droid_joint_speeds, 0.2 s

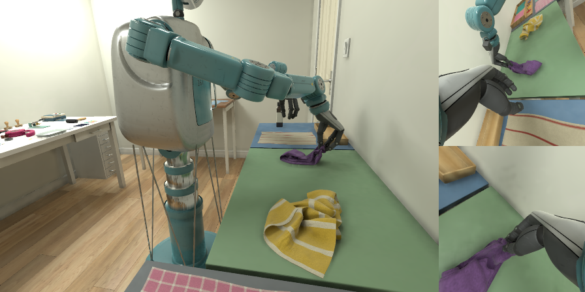R joints 73 0 -83 57 45 -71 61, 571 19 841, -22 -1 -97, 97 2 -22, 0, tips 15 35 126, 21 50 125, 4 48 126. L joints 30 46 -23 117 66 -76 -17, 443 211 922, 1 0 -100, -57 82 -1, 31, tips 15 -24 124, 21 -70 125, 4 -70 125. Torso joints 317. Base. Camera 413 -872 1132, -24 92 -30, 97 24 -6

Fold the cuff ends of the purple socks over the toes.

[-0.05, 0.43, -0.15, 1.35, -0.62, -0.44, 0.93, 1.00, 0.007, 0.036, -0.015, -0.004, -0.024, -0.010, 0.002, -0.009, -0.003, 0.00, 0.00, 0.00, 0.00, 0.00, 0.00, 0.00, 0.68, 0.000, 0.000, 0.000, 0.000, 0.000, 0.000, 0.000, 0.000, 0.000, 0.000, 0.000, 0.000, 0.00]
